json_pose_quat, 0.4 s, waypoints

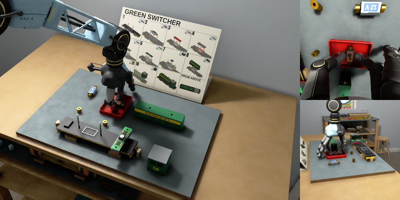R 663 -548 44, 1 0 -100, 94 -33 1, 22, tips 0 -24 176, 30 101 174, 0 21 178, -30 100 175. Camera -246 -617 857, 75 -5 -66, -2 -100 5
{"arm": {"position": [0.663, -0.548, 0.044], "rotation": [0.003, 0.817, 0.577, 0.001], "gripper": 0.022, "thumb": [0.000, -0.024, 0.176], "index": [0.030, 0.101, 0.174], "middle": [0.000, 0.021, 0.178], "ring": [-0.030, 0.100, 0.175]}}

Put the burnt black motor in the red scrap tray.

{"arm": {"position": [0.667, -0.542, 0.078], "rotation": [0.003, 0.813, 0.582, 0.001], "gripper": 0.033, "thumb": [0.000, -0.032, 0.176], "index": [0.030, 0.108, 0.170], "middle": [0.000, 0.028, 0.178], "ring": [-0.030, 0.107, 0.170]}}
